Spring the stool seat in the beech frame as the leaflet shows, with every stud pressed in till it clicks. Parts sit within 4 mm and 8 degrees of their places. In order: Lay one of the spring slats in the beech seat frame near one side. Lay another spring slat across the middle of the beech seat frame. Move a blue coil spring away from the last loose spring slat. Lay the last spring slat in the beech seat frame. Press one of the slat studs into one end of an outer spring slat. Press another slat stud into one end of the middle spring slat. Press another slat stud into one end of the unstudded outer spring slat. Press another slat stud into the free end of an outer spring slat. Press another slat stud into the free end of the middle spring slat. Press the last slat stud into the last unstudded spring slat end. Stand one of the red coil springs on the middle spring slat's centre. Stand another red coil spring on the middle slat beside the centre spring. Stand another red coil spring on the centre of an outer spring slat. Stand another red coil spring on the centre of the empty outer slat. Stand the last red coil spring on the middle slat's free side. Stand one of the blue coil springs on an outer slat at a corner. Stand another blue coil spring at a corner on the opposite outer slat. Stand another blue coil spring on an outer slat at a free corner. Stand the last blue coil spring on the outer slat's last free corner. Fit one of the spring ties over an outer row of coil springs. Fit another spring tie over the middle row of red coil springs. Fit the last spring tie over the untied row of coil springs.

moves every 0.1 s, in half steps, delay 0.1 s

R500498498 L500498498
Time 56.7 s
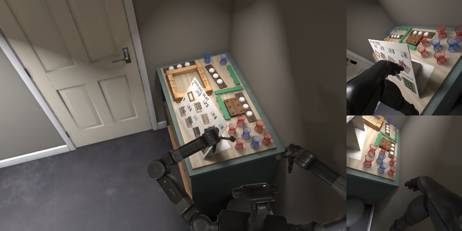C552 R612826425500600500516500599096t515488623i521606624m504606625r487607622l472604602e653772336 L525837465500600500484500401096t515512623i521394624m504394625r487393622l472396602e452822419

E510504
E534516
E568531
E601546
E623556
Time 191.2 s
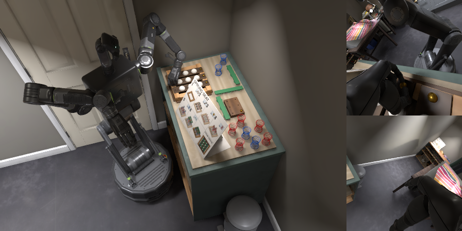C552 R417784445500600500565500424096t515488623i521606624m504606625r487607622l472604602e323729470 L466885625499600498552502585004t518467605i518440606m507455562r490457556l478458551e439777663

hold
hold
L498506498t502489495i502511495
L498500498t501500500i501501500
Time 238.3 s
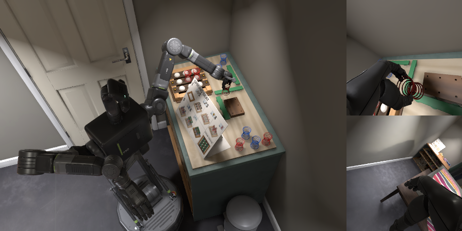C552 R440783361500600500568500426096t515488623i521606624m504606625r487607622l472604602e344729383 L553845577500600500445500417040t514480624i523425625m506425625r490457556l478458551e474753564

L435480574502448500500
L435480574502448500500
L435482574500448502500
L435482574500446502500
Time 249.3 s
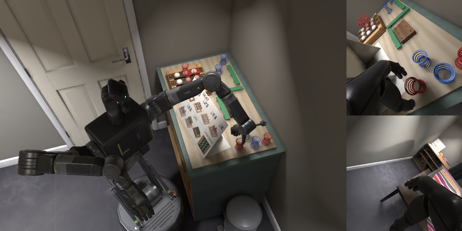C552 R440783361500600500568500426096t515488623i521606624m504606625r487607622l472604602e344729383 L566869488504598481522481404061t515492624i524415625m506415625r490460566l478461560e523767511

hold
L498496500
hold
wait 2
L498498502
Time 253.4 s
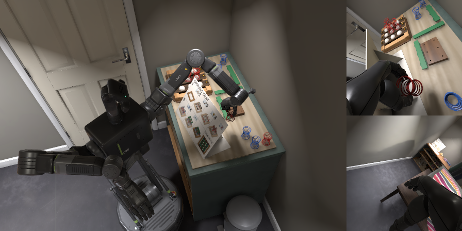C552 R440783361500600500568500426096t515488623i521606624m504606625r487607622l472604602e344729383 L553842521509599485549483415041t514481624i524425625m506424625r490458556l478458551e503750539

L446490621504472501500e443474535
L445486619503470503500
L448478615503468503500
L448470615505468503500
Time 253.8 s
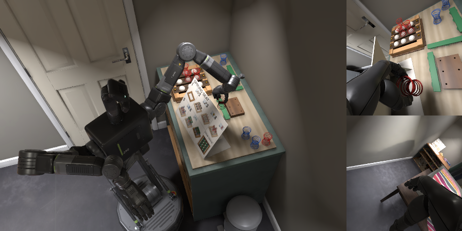C552 R440783361500600500568500426096t515488623i521606624m504606625r487607622l472604602e344729383 L542840545510599489565485425041t514481624i524425625m506424625r490458556l478458551e492746546

L448464613503468503500
L447456609503466503500
L448452605503466503500
L448444603503466503500t502487498r500499499
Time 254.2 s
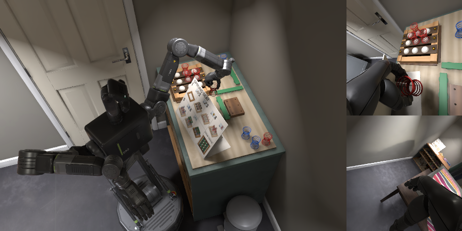C552 R440783361500600500568500426096t515488623i521606624m504606625r487607622l472604602e344729383 L533835566510599492578487439041t514481624i524425625m506424625r490458556l478458551e481742551

L449438601502466502500
L449436601502464502500
L447442599502464500500
L441470598502464502500
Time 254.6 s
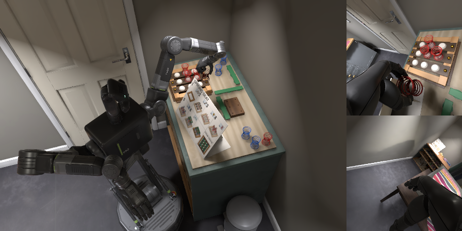C552 R440783361500600500568500426096t515488623i521606624m504606625r487607622l472604602e344729383 L522823590510599495592489463041t515481624i524425625m506424625r490457556l478458551e474741554

L436506592502464502500
L438552576502468502500
L444584557502470500500
L456608533502472500500
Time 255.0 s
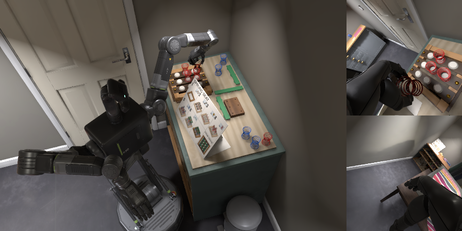C552 R440783361500600500568500426096t515488623i521606624m504606625r487607622l472604602e344729383 L509823609510599498598490486041t515481624i524425625m506424625r490457556l478458551e472746560

L463616518502476502500
L470612508502480502500
L477600501502484500500
L482586496502488500500
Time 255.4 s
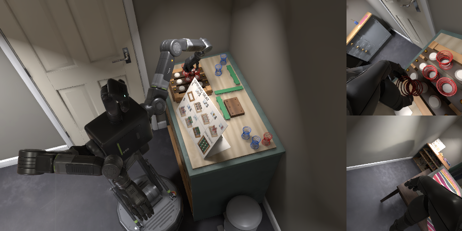C552 R440783361500600500568500426096t515488623i521606624m504606625r487607622l472604602e344729383 L501846614510600500600491503041t515481624i524425625m506424625r490457556l478458551e473757567

L485568495502492500500
L491538494
L497512495500498500500
hold
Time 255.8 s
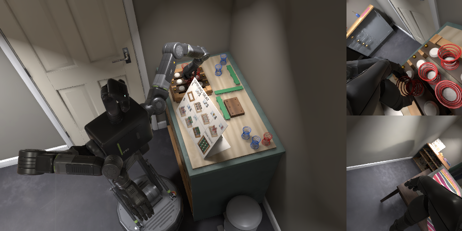C552 R440783361500600500568500426096t515488623i521606624m504606625r487607622l472604602e344729383 L498860614509600501599490509041t515481624i524425625m506424625r490457556l478458551e475764570

hold
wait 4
L501496496
hold
hold
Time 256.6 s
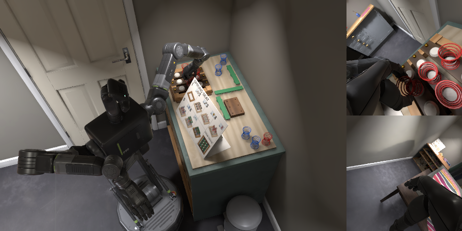C552 R440783361500600500568500426096t515488623i521606624m504606625r487607622l472604602e344729383 L498860614509600501599491510041t515481624i524425625m506424625r490457556l478458551e475765570

hold
Le490506506
Le476514515
Le460524524
Le453534528
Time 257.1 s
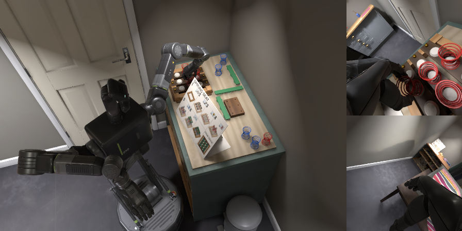C552 R440783361500600500568500426096t515488623i521606624m504606625r487607622l472604602e344729383 L499860614509600501599491510041t515481624i524425625m506424625r490457556l478458551e473766571

Le453540528
Le456544525
Le458548523
Le460554522
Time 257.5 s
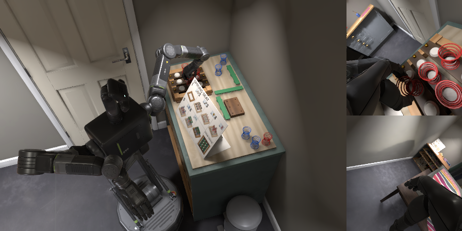C552 R440783361500600500568500426096t515488623i521606624m504606625r487607622l472604602e344729383 L498860614509600501599490510041t515481624i524425625m506424625r490457556l478458551e464772576

Le463554518
Le468558515
Le471560512
Le479556510
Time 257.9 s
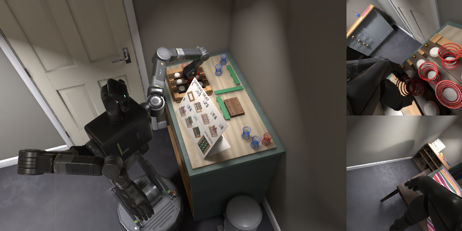C552 R440783361500600500568500426096t515488623i521606624m504606625r487607622l472604602e344729383 L499860614509600501599491510041t515481624i524425625m506424625r490457556l478458551e456783580

hold
hold
hold
hold
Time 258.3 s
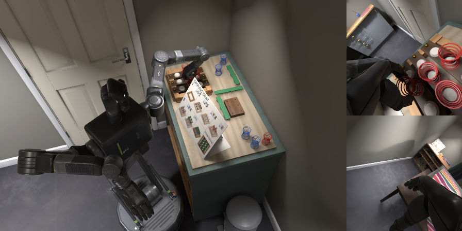C552 R440783361500600500568500426096t515488623i521606624m504606625r487607622l472604602e344729383 L499860614509600501599491510041t515481624i524425625m506424625r490457556l478458551e454790581

hold
L499500496499500494500
L497504495497500487500e478492499
L497510497
L497516497e500496500
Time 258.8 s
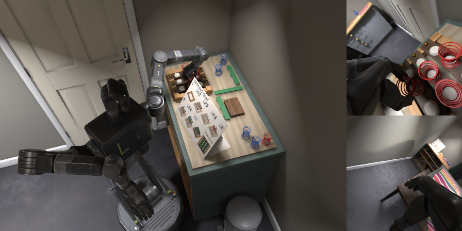C552 R440783361500600500568500426096t515488623i521606624m504606625r487607622l472604602e344729383 L499861614513599500599487510041t515481624i524425625m506424625r490457556l478458551e452790581

L501518496e510498500
L501518496e509492498
L500514498e509494498
L498510498e508496500
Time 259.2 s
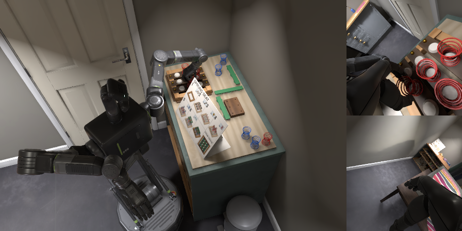C552 R440783361500600500568500426096t515488623i521606624m504606625r487607622l472604602e344729383 L498865614515599499598485510041t515481624i524425625m506424625r490457556l478458551e453789581

Le504494499
hold
hold
hold
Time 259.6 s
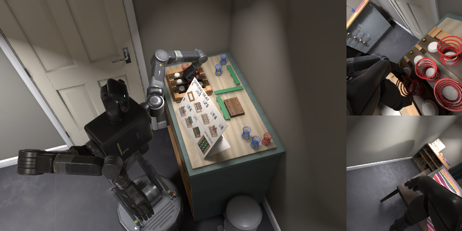C552 R439783361500600500568500426096t515488623i521606624m504606625r487607622l472604602e344729383 L498867614515599499598485510041t515481624i524425625m506425625r490457556l478458551e454787581

Lt501491499i499505500m500505499
L500500498t500497500i500502500m500502500
Lt500501500i500499500m500499500
Lt500501500i500498500m500498500
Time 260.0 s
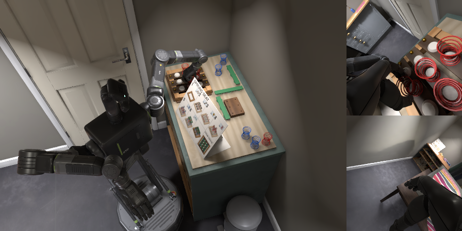C552 R440783361500600500568500426096t515488623i521606624m504606625r487607622l472604602e344729383 L498867614515599499598485510042t515482624i524425625m506425625r490457556l478458551e454787581

Lt500501500i500498500m500498500
Lt500502500i500497500m500497500
Lt500505500i500494500m500494500r500501501l500501501
Lt500508500i500493500m500493500r500501502
Lr500501505l501502505
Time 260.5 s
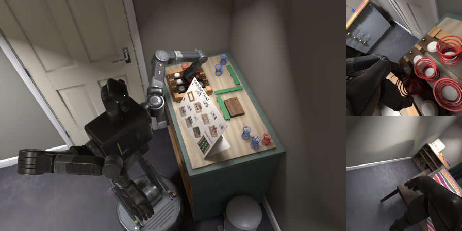C552 R440783361500600500568500426096t515488623i521606624m504606625r487607622l472604602e344729383 L498867614515599499598485510049t515485624i524421625m506421625r490457556l478458551e454788581

Lm500497500r500501504l501501504
Lr500501507l501501506
Li499499500
Lr500501504l500501504
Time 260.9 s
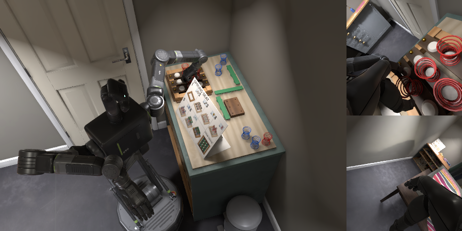C552 R440783361500600500568500426096t515488623i521606624m504606625r487607622l472604602e344729383 L498867614515599499598485510060t515491624i524416625m506415625r490459561l479460556e454788581

L501494496r500500502
L501488496l500500501e503484497
L501472496500502500500e505468495
L501452496500506500500e507444489
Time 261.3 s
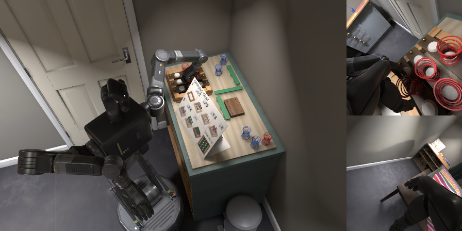C552 R440783361500600500568500426096t515488623i521606624m504606625r487607622l472604602e344729383 L498866614515599499598485510061t515491624i523415625m506415625r490460566l478461560e454787581

L504424493500516500500e510420482
L511404488500528502500e510412475
L526396475500540502500e506422475
L541406462502548502500
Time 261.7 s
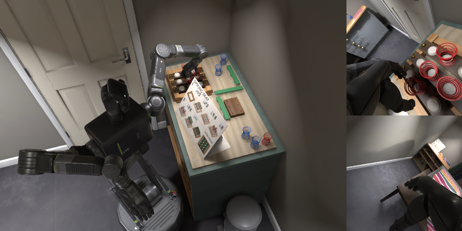C552 R440783361500600500568500426096t515488623i521606624m504606625r487607622l472604602e344729383 L499853613515599498599485500061t515491624i523415625m506415625r490460566l479461560e456772578

L556432451502554502500
L568458443502554502500
L573486440502554502500
L573506438502554502500
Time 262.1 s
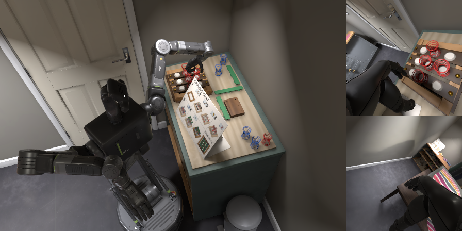C552 R439783361500600500568500426096t515488623i521606624m504606625r487607622l472604602e344729383 L509839605511599494593487466061t515491624i523415625m506415625r490460566l479461560e459763573

L569518439502554502500
L566524441502554502500
L564528442502554502500
L564530442502552500500
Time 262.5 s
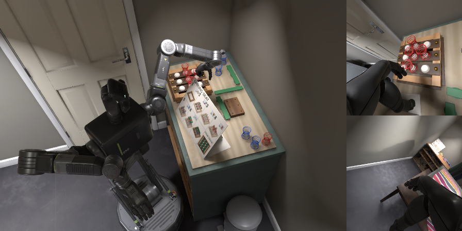C552 R440783361500600500568500426096t515488623i521606624m504606625r487607622l472604602e344729383 L522841595507599492577489437061t515491624i523415625m506415625r490460566l479461560e467763572

L562532442502552500500
L560530444504552501500
L559526446504554501500e534520495
L560524444502554498500
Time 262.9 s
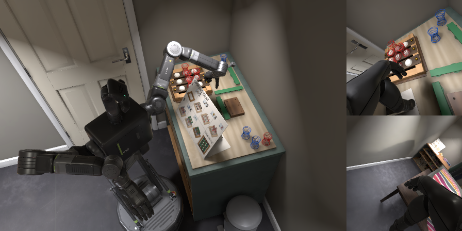C552 R440783361500600500568500426096t515488623i521606624m504606625r487607622l472604602e344729383 L536849582502600492545492411061t515491624i523415625m506415625r490460566l479461560e475766570

L560522442502554498500
L560520442502552498500
L560518442502554500500
L561516440502554498500
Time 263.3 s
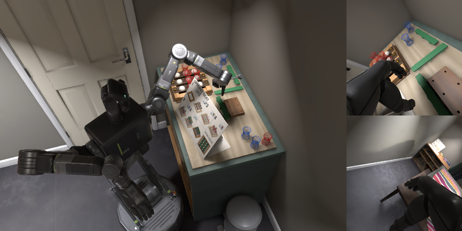C552 R440783361500600500568500426096t515488623i521606624m504606625r487607622l472604602e344729383 L548854572499600493510493401061t515491624i523415625m506415625r490460566l479461560e482770569

L561514440502554498500
L561510438502554498500
L559508437502552498500
L561508436502554498500
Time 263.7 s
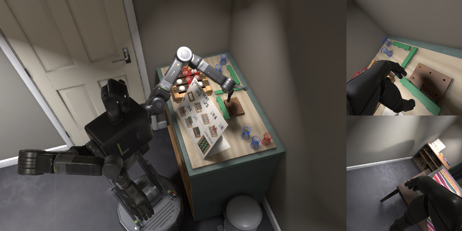C552 R440783361500600500568500426096t515488623i521606624m504606625r487607622l472604602e344729383 L560857560497600495473495404061t515491624i523415625m506415625r490460566l479461560e489774567

L562506434500554498500
L562504432500554498500
L563500430501552496500
L565498428501554496500
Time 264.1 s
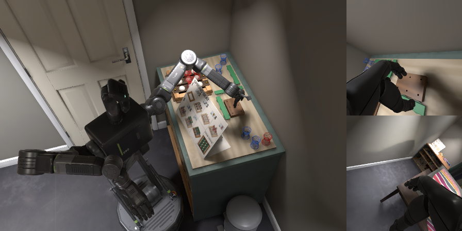C552 R440783361500600500568500426096t515488623i521606624m504606625r487607622l472604602e344729383 L572859548496600497440495420061t515491624i523415625m506415625r490460566l479461560e495778564

L565496426500554498500
L566494424500554498500
L569494421500554498500
L571494419501554496500
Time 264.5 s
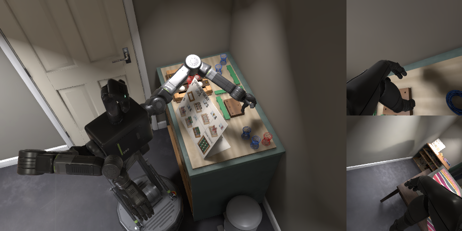C552 R440783361500600500568500426096t515488623i521606624m504606625r487607622l472604602e344729383 L585859534496600499415496448061t515491624i523415625m506415625r490460566l479461560e501785561

L572496416499554496500
L571498411498554498500
L570504405498554498500
L567512402498552498500
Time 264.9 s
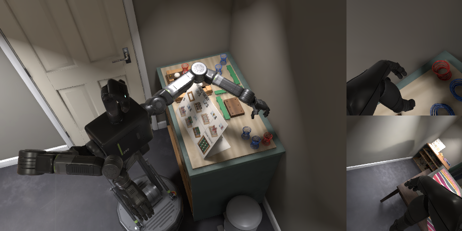C552 R440783361500600500568500426096t515488623i521606624m504606625r487607622l472604602e344729383 L600858518497600500401498483061t515491624i523415625m506415625r490459566l479461560e510795553

L552528405499550496500
L533540415501544496500
L508548438501536496500e518524465
L490546463498526498500e505512489
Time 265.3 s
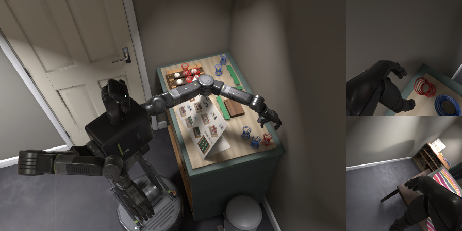C552 R440783361500600500568500426096t515488623i521606624m504606625r487607622l472604602e344729383 L611863500499600501402499518061t515491624i523415625m506415625r490459566l479461560e518807540

L485528486
hold
L496500499500500500500
L498498500
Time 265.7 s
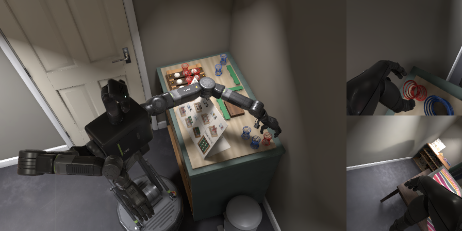C552 R440783361500600500568500426096t515488623i521606624m504606625r487607622l472604602e344729383 L610870495500600500404500529061t515491624i523415625m506415625r490459566l479461560e519809539

hold
L498484498
L498462498500502500500
L498442500
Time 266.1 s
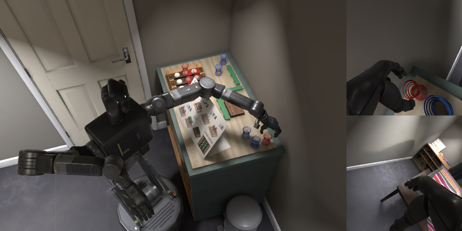C552 R440783361500600500568500426096t515488623i521606624m504606625r487607622l472604602e344729383 L610870495500600500404499529061t515491624i523415625m506415625r490459566l479461560e519809539

L496432499
L496444499
L498468498
hold
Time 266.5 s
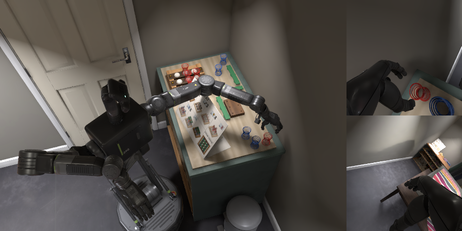C552 R440783361500600500568500426096t515488623i521606624m504606625r487607622l472604602e344729383 L609858495500600500405500530061t515491624i523415625m506415625r490459566l479461560e518806540

hold
hold
hold
L498496500
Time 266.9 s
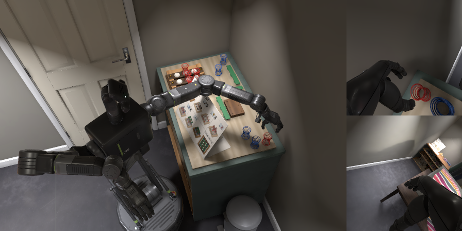C552 R440783361500600500568500426096t515488623i521606624m504606625r487607622l472604602e344729383 L610857495500600500405499530061t515491624i523415625m506415625r490459566l479461560e518805540

B497502501
B490508502
B484513503
B485512503
hold
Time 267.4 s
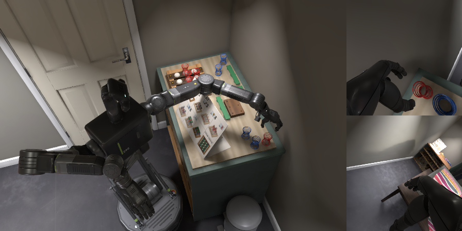C552 R440784364500600501568501427096t515488623i521606624m504606625r487607622l472604602e344729387 L609857499500600501404499529061t515491624i523415625m506415625r490459566l479461560e518805545

hold
hold
hold
hold
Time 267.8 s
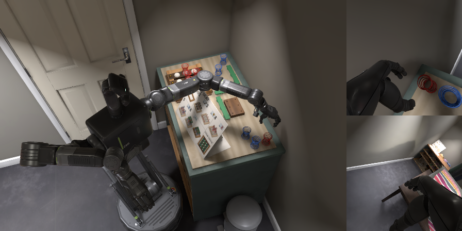C552 R440783369500600500568500427096t515488623i521606624m504606625r487607622l472604602e344729389 L609857504500600500404500529061t515491624i523415625m506415625r490459566l479461560e517805548

hold
hold
hold
hold
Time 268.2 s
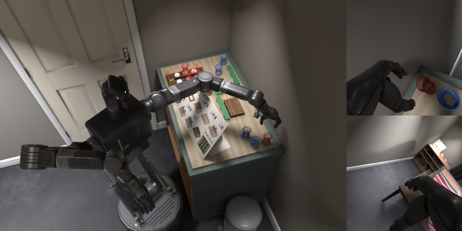C552 R440783368500600500568500427096t515488623i521606624m504606625r487607622l472604602e344729389 L609857503500600500404499529061t515491624i523415625m506415625r490459566l479461560e517806548

hold
hold
hold
Le502494498
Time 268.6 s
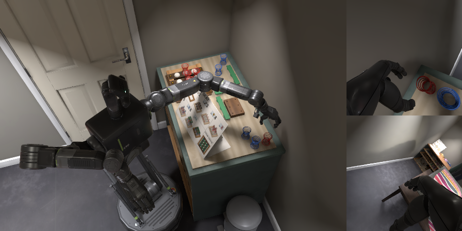C552 R440784368500600500568500427096t515488623i521606624m504606625r487607622l472604602e344729389 L609857503500600500404500529061t515491624i523415625m506415625r490459566l479461560e517805548

Le502484500
hold
Le502484500
Le504480499
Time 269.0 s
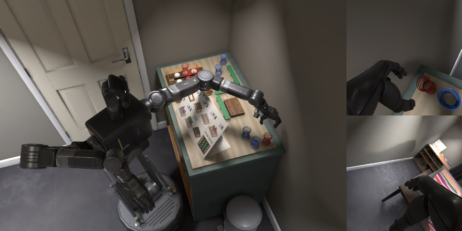C552 R440783368500600500568500427096t515488623i521606624m504606625r487607622l472604602e344729389 L609857503500600500404500529061t515491624i523415625m506415625r490459566l479461560e517803548

hold
Le504486499
hold
Le502482500
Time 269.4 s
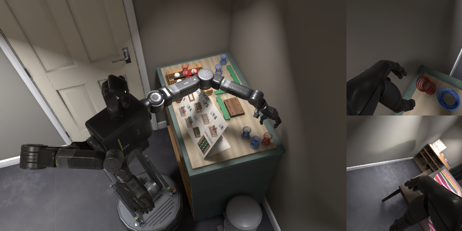C552 R440783368500600500568500427096t515488623i521606624m504606625r487607622l472604602e344729389 L609857503499600500404499529061t515491624i523415625m506415625r490459566l479461560e518800548

hold
Re502498500 Le503480497
hold
Re502502500 Le503482497
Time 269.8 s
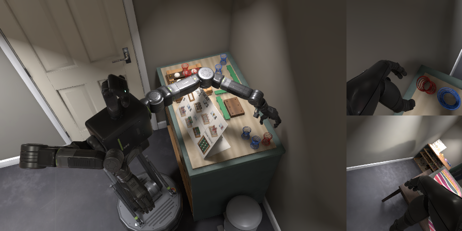C552 R440783368500600500568500427096t515488623i521606624m504606625r487607622l472604602e344728389 L609858503499600500404499529061t515491624i523415625m506415625r490459566l479461560e518797548

hold
Re502500502 Le503480495
Le502478492
hold
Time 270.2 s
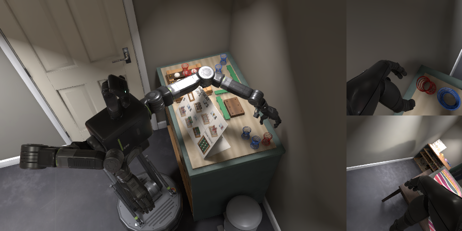C552 R440783368500600500568500427096t515488623i521606624m504606625r487607622l472604602e344729389 L609858503499600500404499529061t515491624i523415625m506415625r490459566l479461560e518794547

Le502480492
hold
hold
hold
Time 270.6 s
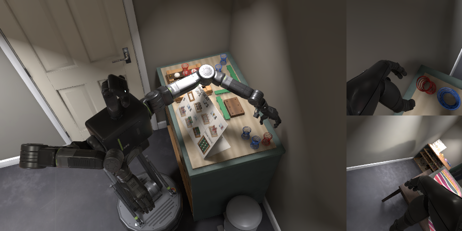C552 R440783368500600500568500427096t515488623i521606624m504606625r487607622l472604602e344728389 L609857503500600500404500529061t515491624i523415625m506415625r490459566l479461560e519790546

hold
L498500498500502500500
L498514489500510500500
L501530478500518498500
